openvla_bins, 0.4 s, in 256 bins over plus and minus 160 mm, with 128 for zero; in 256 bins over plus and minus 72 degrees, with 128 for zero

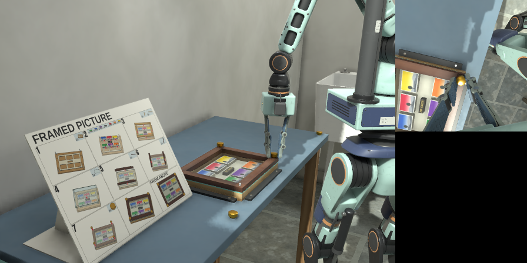R 242 60 1376, -2 96 29, 100 2 0, 22. Base. Camera 516, 2 -96 -29

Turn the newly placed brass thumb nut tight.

128 128 128 128 128 128 69 128 128 128
